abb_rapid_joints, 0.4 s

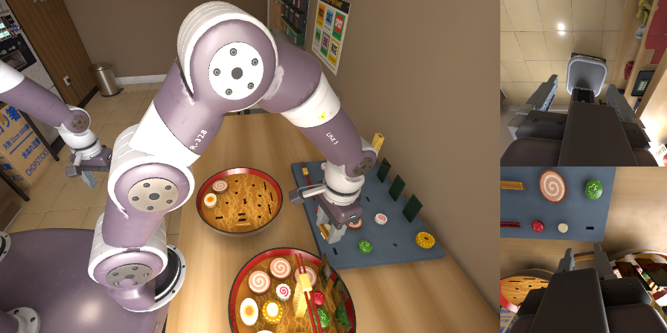R joints 67 28 1 111 0 39 -1, 212 -544 102, 0 -1 -100, -91 -41 0, 39. L joints -21 5 30 114 0 31 21, 341 78 78, 0 0 -100, 0 -100 0, 94. Torso joints 624. Base. Camera -128 -409 594, 74 9 -67, 9 -100 -3
T_ROB_R: MoveAbsJ [66.8,27.7,1.2,110.9,-0.1,39.5,-0.9], vmax, fine, tool0;
T_ROB_R: g_MoveTo 38.7;
T_ROB_L: MoveAbsJ [-21.4,5.1,29.7,114.4,0.1,30.8,21.3], vmax, fine, tool0;
T_ROB_L: g_MoveTo 94.0;
Set_torso [624.5];
Set_base [0.0,0.0,0.0];

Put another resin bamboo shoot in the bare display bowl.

T_ROB_R: MoveAbsJ [62.4,20.6,2.2,118.1,0.2,38.9,-14.0], vmax, fine, tool0;
T_ROB_R: g_MoveTo 28.8;
